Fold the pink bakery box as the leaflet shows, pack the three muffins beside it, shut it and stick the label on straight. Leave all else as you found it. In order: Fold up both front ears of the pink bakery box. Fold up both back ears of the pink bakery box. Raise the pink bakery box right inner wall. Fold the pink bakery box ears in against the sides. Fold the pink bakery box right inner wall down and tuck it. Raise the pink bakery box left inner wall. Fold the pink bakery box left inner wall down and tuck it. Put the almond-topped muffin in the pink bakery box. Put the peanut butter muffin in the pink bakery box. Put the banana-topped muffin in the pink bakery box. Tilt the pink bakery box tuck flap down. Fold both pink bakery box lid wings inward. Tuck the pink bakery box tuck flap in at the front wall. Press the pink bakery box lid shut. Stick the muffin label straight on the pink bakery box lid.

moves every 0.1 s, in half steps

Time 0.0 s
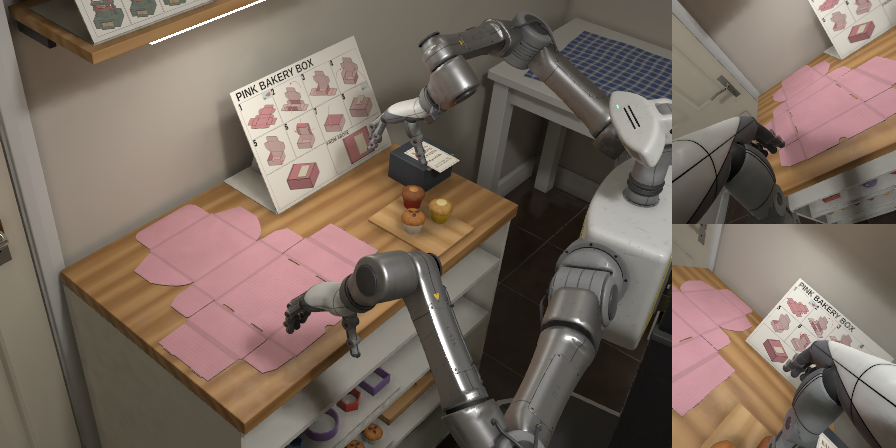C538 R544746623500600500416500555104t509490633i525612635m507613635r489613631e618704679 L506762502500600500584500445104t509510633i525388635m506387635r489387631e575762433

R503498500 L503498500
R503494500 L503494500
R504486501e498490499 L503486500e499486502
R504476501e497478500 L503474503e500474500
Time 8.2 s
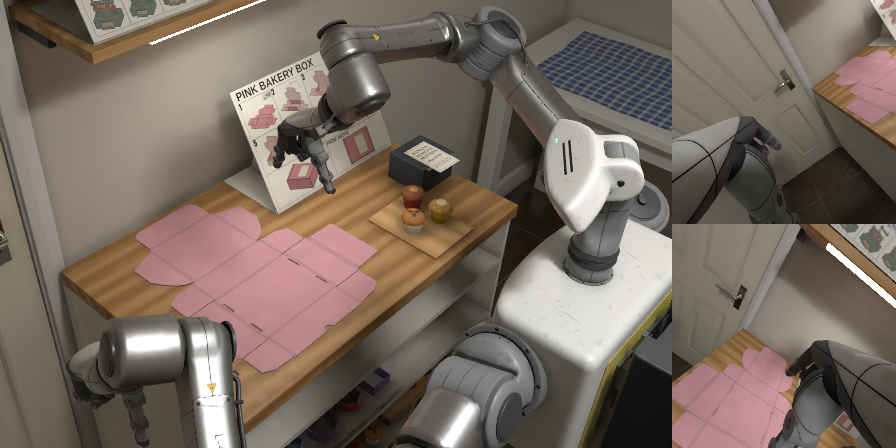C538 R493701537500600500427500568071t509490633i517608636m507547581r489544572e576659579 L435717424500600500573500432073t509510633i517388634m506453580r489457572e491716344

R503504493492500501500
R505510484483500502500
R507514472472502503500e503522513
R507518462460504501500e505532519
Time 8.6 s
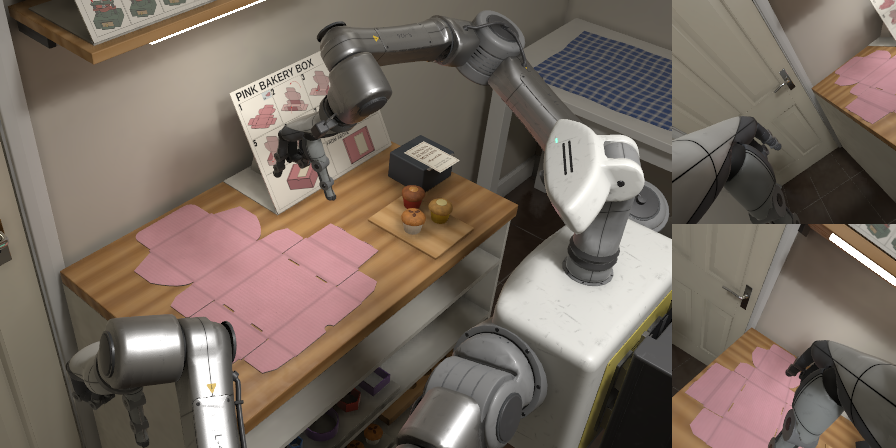C538 R493702534499600491427506568071t509490633i517608636m507547580r489544571e576662581 L435717424500600500573500432073t509510633i517388634m506453580r489457572e491716344

R509516454448506501500e507540523
R510510446436508502500e512550530
R513498443426512502500e516560534
R514482442414518498500e518572535
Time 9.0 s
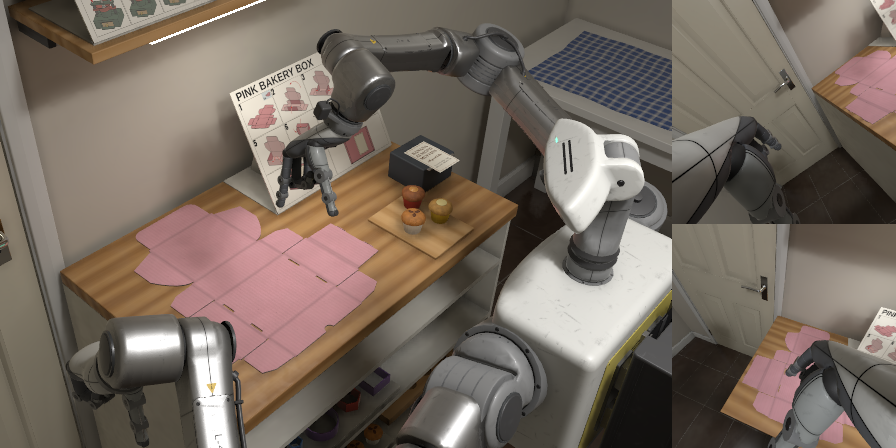C538 R495704520496584446431537562071t509490633i517608636m507547580r489544571e579671587 L435717424500600500573500432073t509510633i517388634m506453580r489457572e491716344

R513464446404522494500e525576536
R509442461395528490500e532582536
R504420485386536485500e539594537
R499402520377540480500e545602534
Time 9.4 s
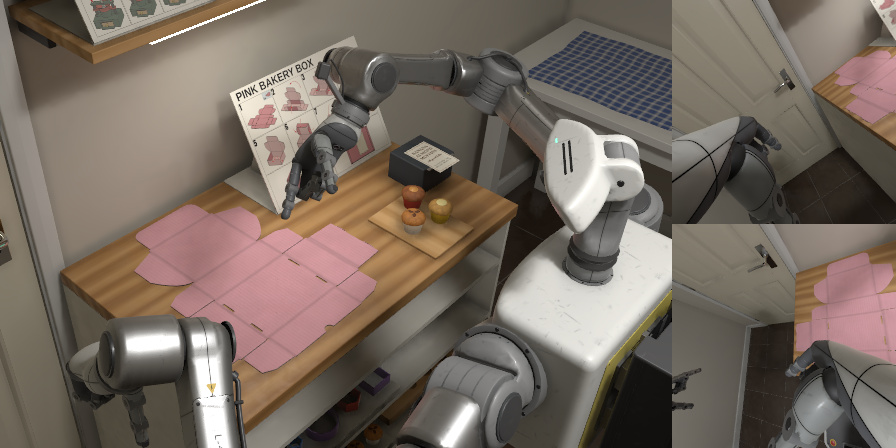C538 R496690509483525405447579530071t509490633i517608636m507547580r489544571e586688595 L435717424500600500573500432073t509510633i517388634m506453580r489457572e491716344

R492394561371544472500e553604533
R489394599366542466500e555600524
R490404618368536465500e551594516
R492418612376526469500e541586507
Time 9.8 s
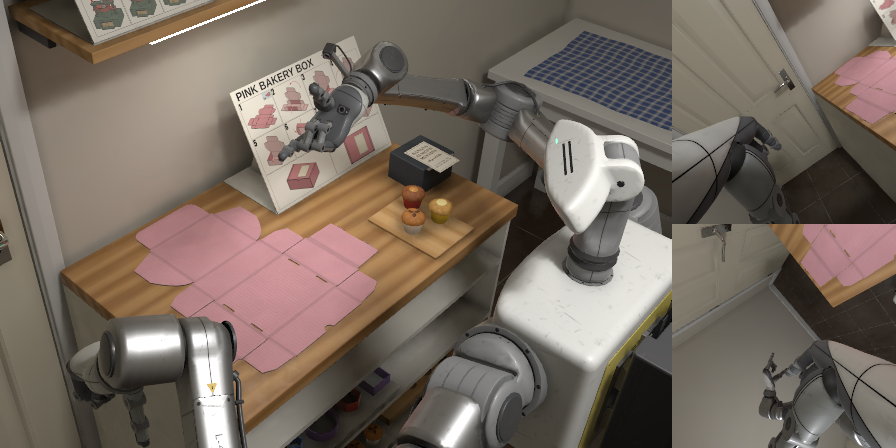C538 R491665528451448430468586459071t509490633i517607636m507547580r489544571e598707601 L435717424500600500573500432073t509510633i517388634m506453580r489457572e491716344

R494434590387516470500e521572499
R490454569397506471500e509562495
R482476555407502468500e499554492
R474504548412500462500e493550489
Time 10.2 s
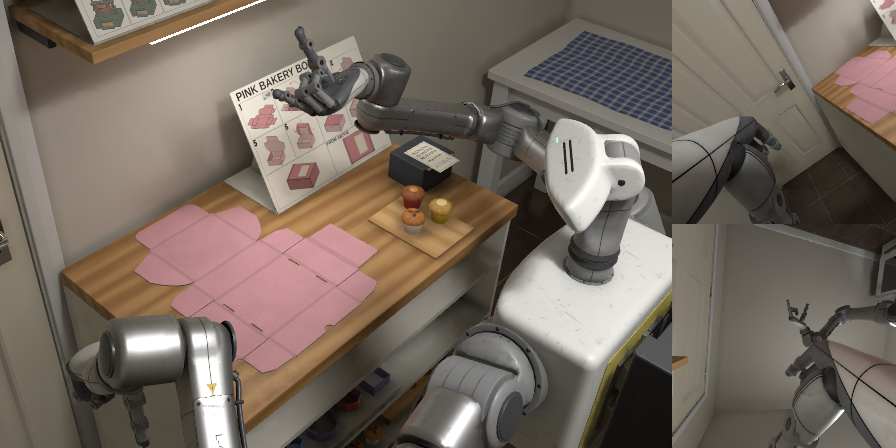C538 R487654547431429483480540411071t509490633i517607636m507547580r489544571e601718600 L435717424500600500573500432073t509510633i517388634m506453580r489457572e491716344

R468534549415500452500e494552488
R465568562420504443500e503550490
R464598589424512435500e516550493
R475630616427520428500
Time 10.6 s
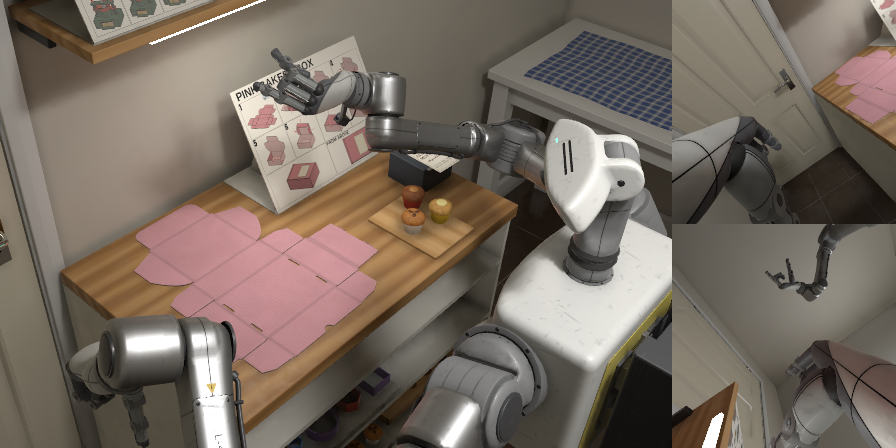C538 R478668563409464520482490402071t509490633i517607636m507547580r489544571e603727599 L435717424500600500573500432073t509510633i517388634m506453580r489457572e491716344

R496664626430524418500e545542498
R523676621433524417500e547540497
R551676593439518420500e549536496
R573668559443510421500e549530496
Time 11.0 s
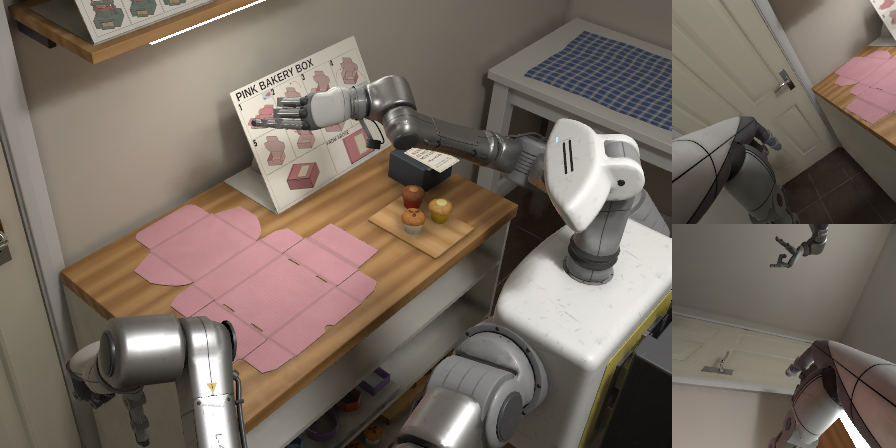C538 R479703586410527535457466417071t509490633i517607636m507547580r489544571e614736599 L435717424500600500573500432073t509510633i517388634m506453580r489457572e491716344

R588650528450502426500e544522497
R597628504455498432500e541518497
R603608488460492439500e538514497
R602584479463488444500e534510496
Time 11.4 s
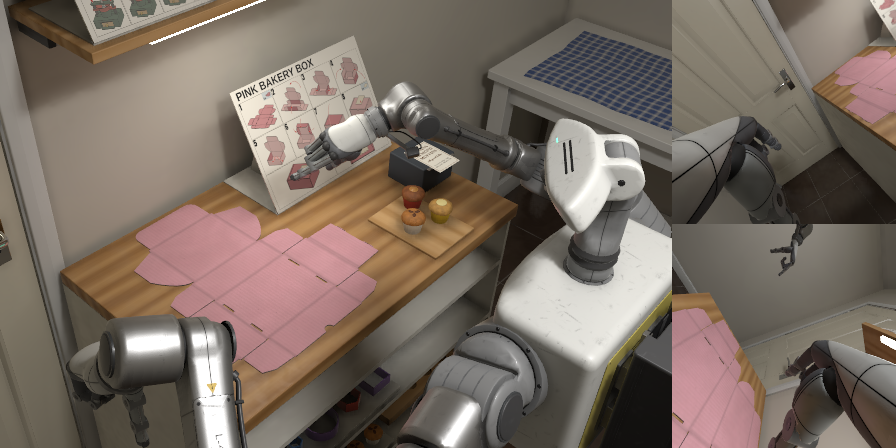C538 R499737590439577517438466430071t509490633i517607636m507547580r489544571e625741598 L435717424500600500573500432073t509510633i517388634m506453580r489457572e491716344

R598564474468486451500e531508497
R590548472473486460500e525506497
R580534475477486465500e523506498
R569522479481486472500e515504497
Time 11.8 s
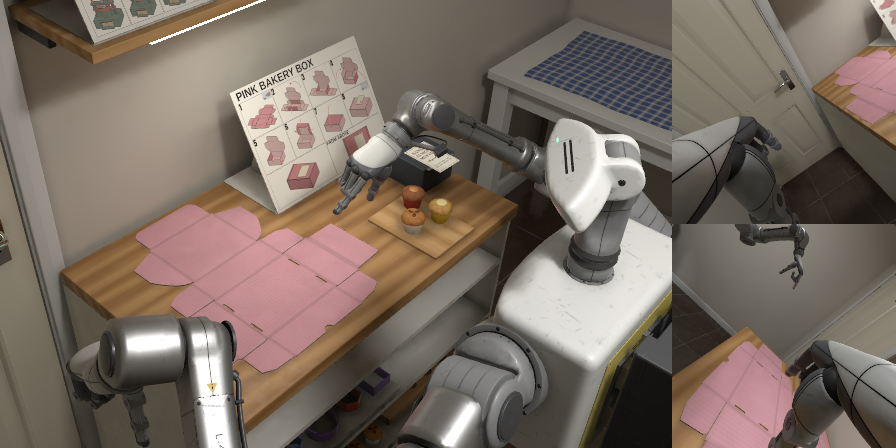C538 R523752583470595490434472430071t509490633i517607636m507547580r489544571e632743597 L435717424500600500573500432073t509510633i517388634m506453580r489457572e491716344

R555514483486488479500e511502499
R540508486489492486500e506500499
R525504492492494491500
hold
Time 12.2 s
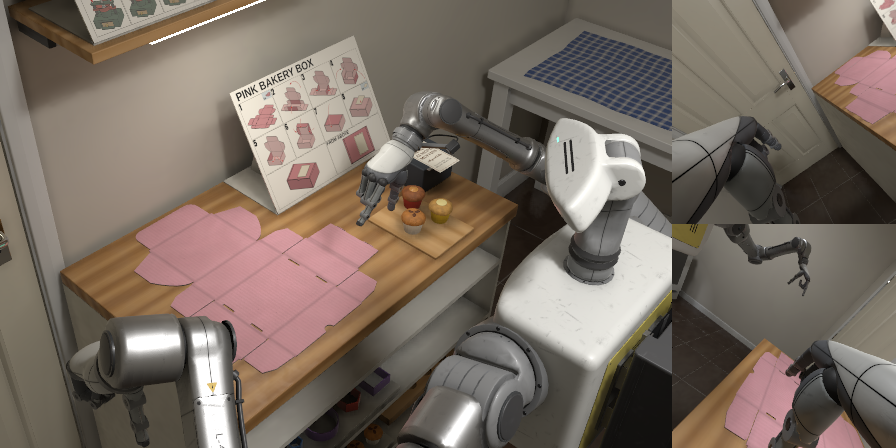C538 R532754580481596481436474428071t509490633i517607636m507547580r489544571e635744596 L435717424500600500573500432073t509510633i517388634m506453580r489457572e491716344

hold
hold
R503498500
hold
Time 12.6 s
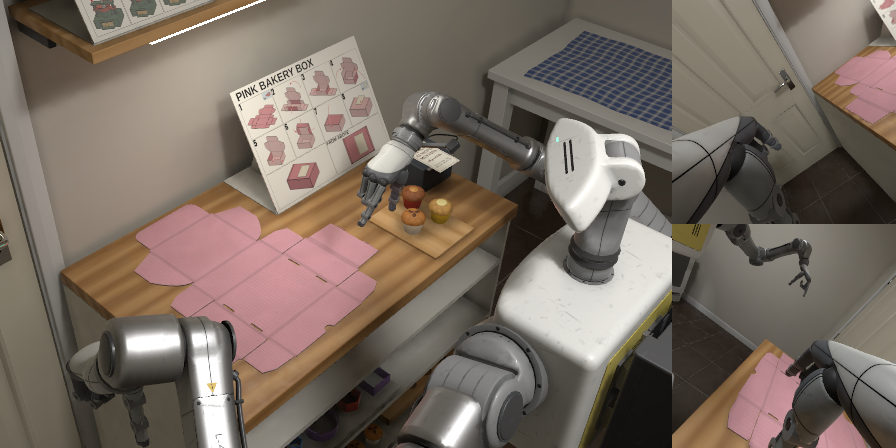C538 R532754580483597480436474427071t509490633i517607636m507547580r489544571e635743596 L435717424500600500573500432073t509510633i517388634m506453580r489457572e491716344

R501502498t501505501i499500500 L508502512500506500500t501495501i500507501
R498510496501500498500t501508501i499497500 L518518538503518500500t501492501i499511501
R497516495t502510501i500494500 L528530561504530501500t502490501i500512501
R496518492501500498500t502510500i500491500 L529534570504534501500t502490500i500511500
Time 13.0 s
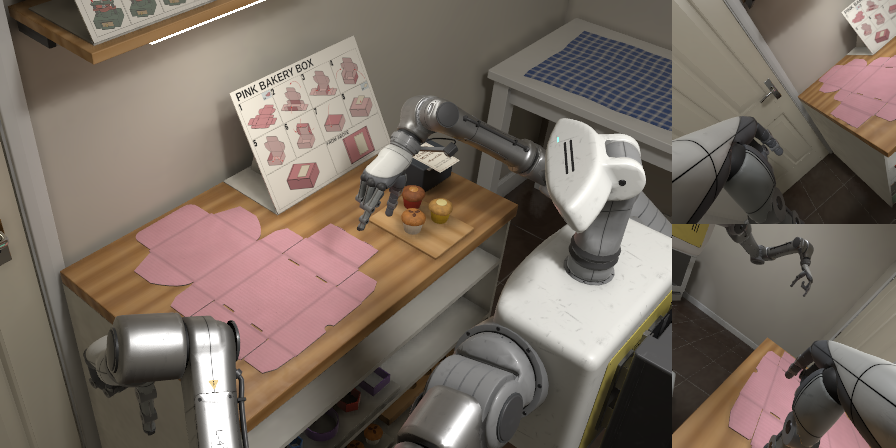C538 R532757579484597481436475427061t510498634i516603636m507547580r489544571e634744596 L438721431500600501564501423060t510502634i516399635m506453580r489457572e490717345

R498518493t501510499i500491499 L530534571504534501500t502491499i500510496
R498520493503500500500t502509497i500491496 L531534569506534499500t502491497i500511493
R498520493t502509493i500491493 L533534568507534501500t502491493i500510490
R499520494501500498500t502509491i500491491 L533534568507534501500t502490491i500510492
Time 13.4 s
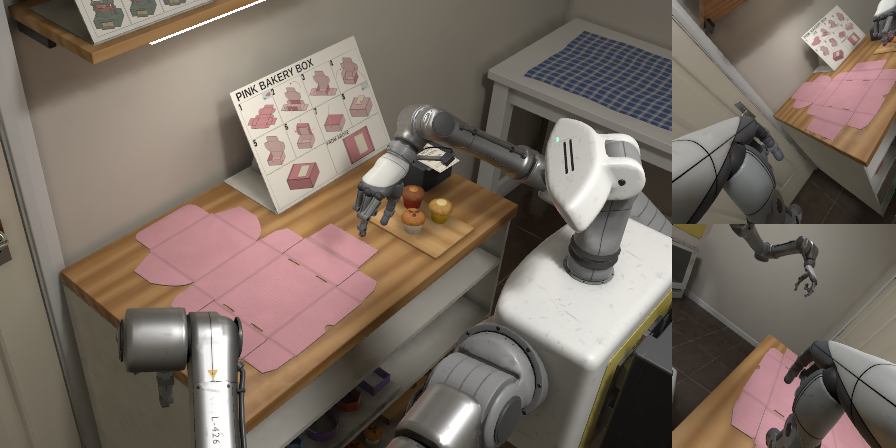C538 R531761577484597482436476427042t512511631i516590632m507547580r489544571e633746595 L444729447501600504543503410040t512490631i517414628m506453580r489457572e486716349

R501520496501502498500t502510491i500491491 L531534569506534499500t502490491i500509495
R499520494t502510495i501490495 L530536568506536499500t502490494i501510498
R499520494503500500500t502509498i501490498 L530534568507536501500t502491498i501506500
R498520496t501506499 L531534566507534501500t501494499i501505500
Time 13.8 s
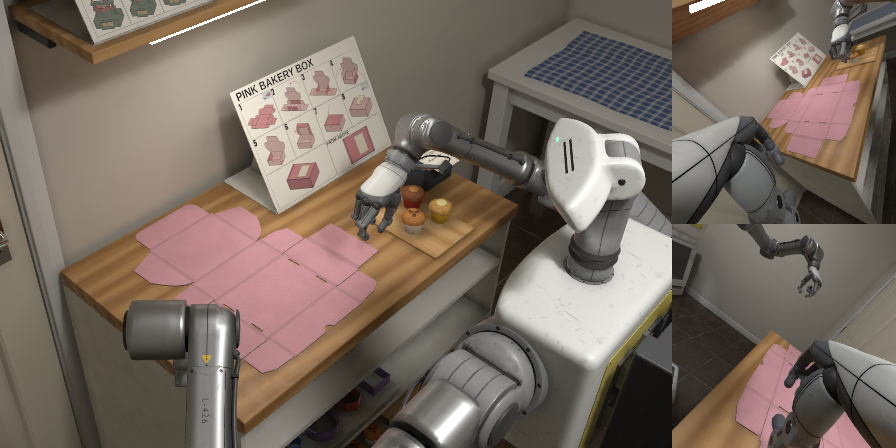C538 R530766577485598483435478427024t515523623i517578624m507547580r489544571e634748594 L450737462502600506518506402022t515477622i517425624m506453580r489457572e480715355

R498520496501500498500i501495500 L531534566507534501500t501496500i501504500
R500520497t501503500i501496500 L531534569506534499500t500496500i500503500
R501520496501500498500t500504500 L531536569506534499500i500502500
R501520496t501504500i500498500 L531534566507534501500t500499500
